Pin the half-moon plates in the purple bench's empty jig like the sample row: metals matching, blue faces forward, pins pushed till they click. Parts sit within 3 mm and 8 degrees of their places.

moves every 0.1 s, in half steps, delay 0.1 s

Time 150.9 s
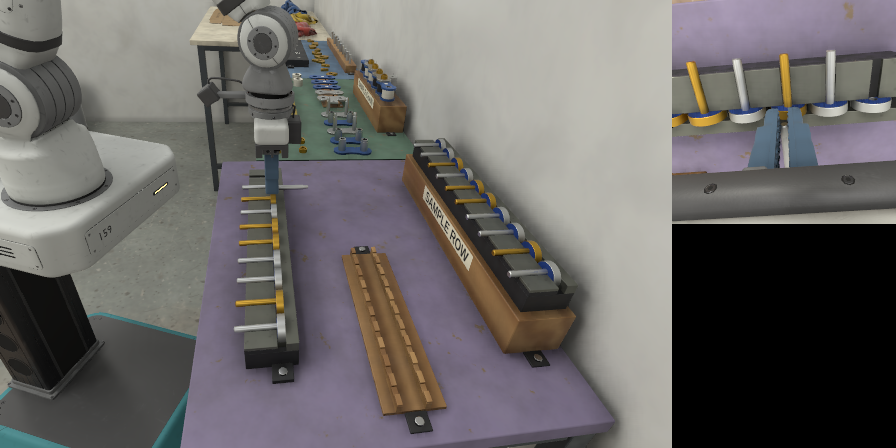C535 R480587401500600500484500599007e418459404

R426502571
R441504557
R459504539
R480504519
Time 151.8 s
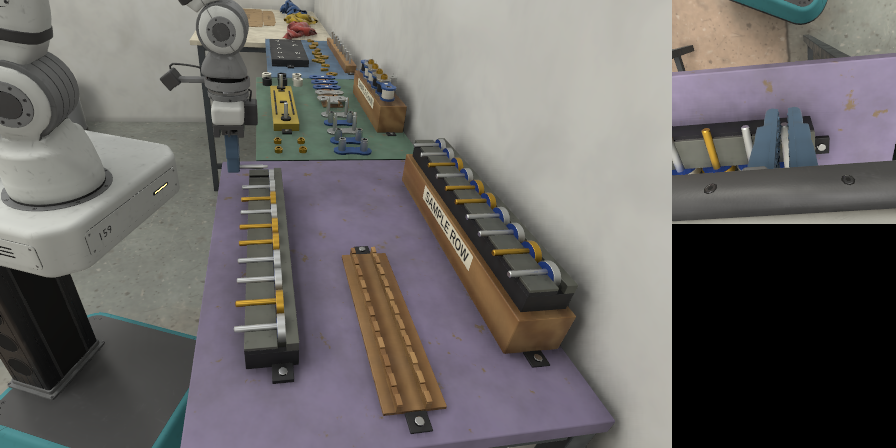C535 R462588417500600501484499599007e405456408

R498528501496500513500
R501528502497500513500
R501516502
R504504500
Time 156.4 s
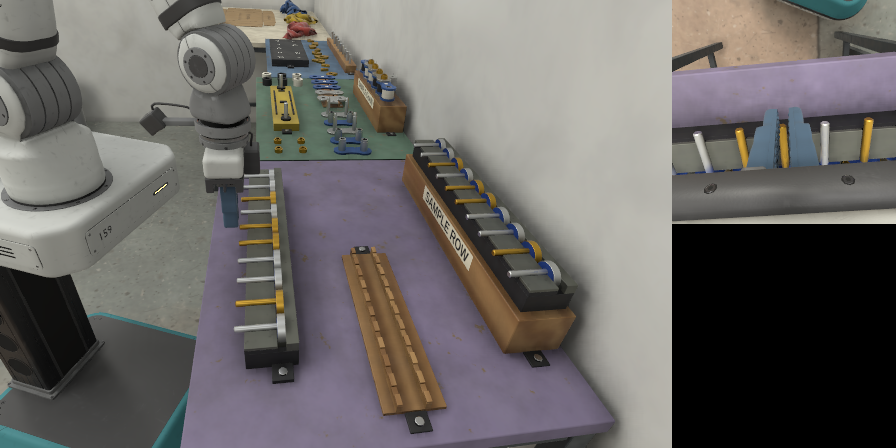C535 R469591378500600500484500599004e415459396

R500510500
R498504501
hold
hold
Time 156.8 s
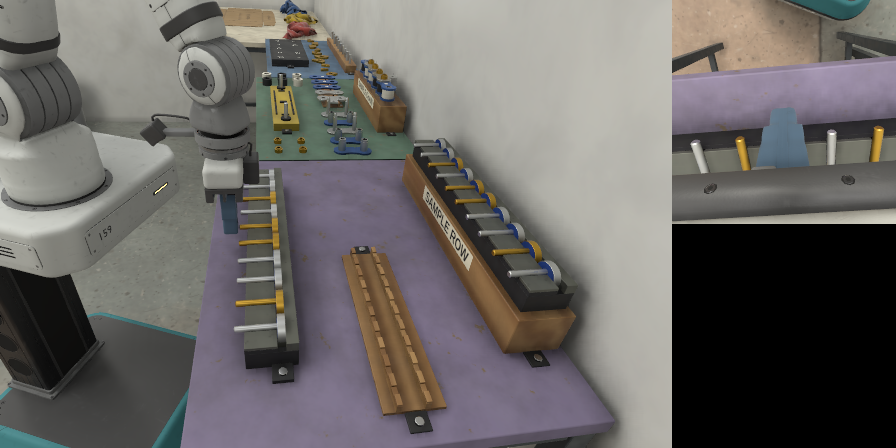C535 R469593377500600500484500599000e417459396

R502498499
R504498500
R512500501
R514500502
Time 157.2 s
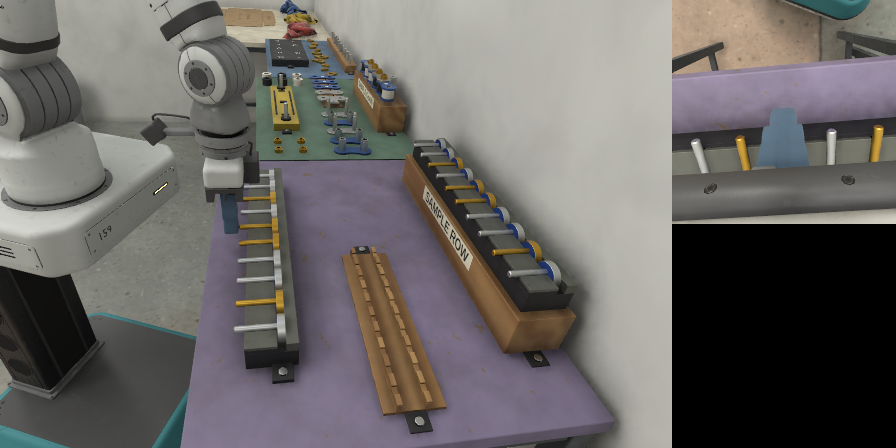C535 R469593377500600500484500599000e417459396

R514500502
R517500503
hold
hold
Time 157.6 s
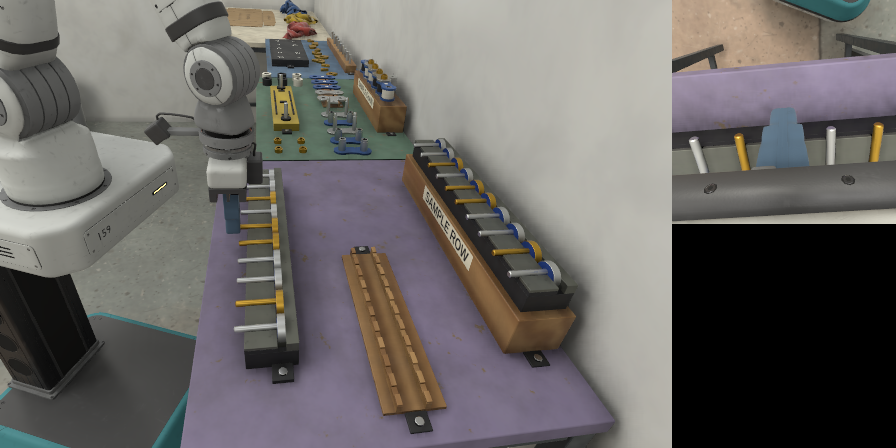C535 R470593377498600500484500599000e419460395

R507498501
R500494500
R497478499
R500458500501500497540
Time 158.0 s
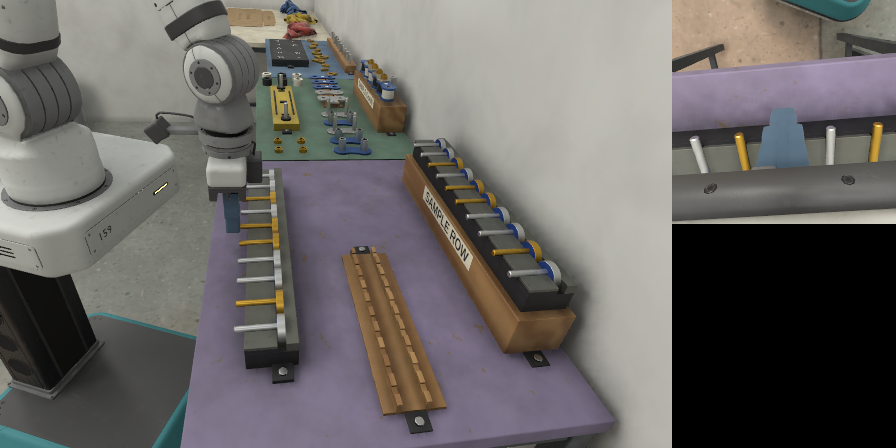C535 R470592377499600500484500599000e418460396

R507432501501500497540
R518414500500500500540
R531406500500500500540
R541414502500500500540
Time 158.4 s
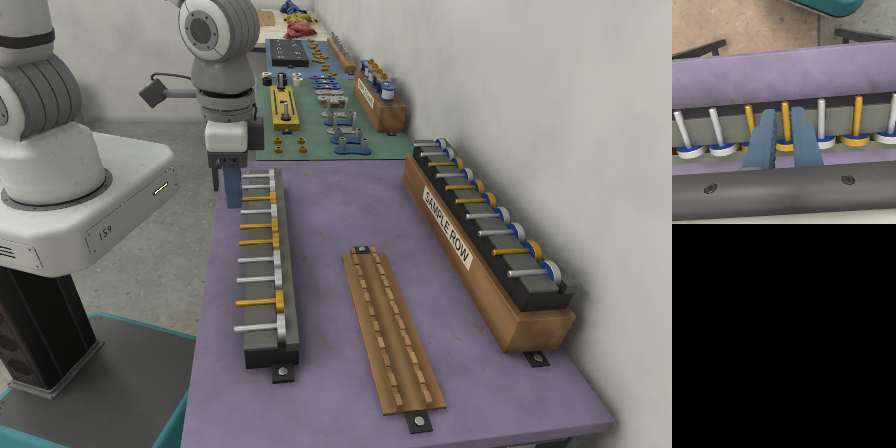C535 R472578377500600500484500599017e408457399

R541434502500500500539
R530456503
R516478501
hold
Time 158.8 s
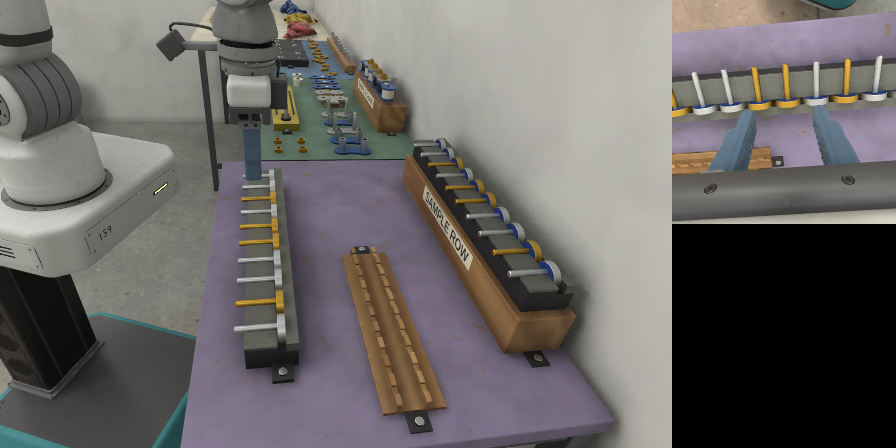C535 R479566378500600500484500599053e405456401

hold
hold
R500500500
hold
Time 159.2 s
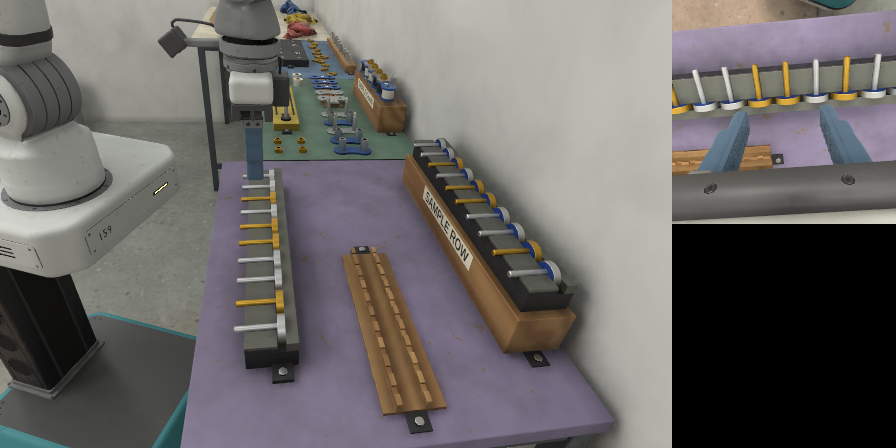C535 R479565378500600500484500599061e405456401

hold
hold
hold
hold
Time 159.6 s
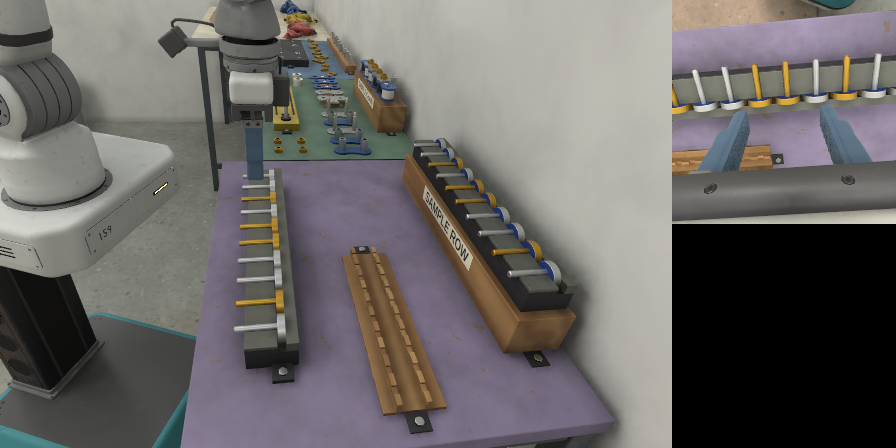C535 R479565378500600500484500599061e405456401

done
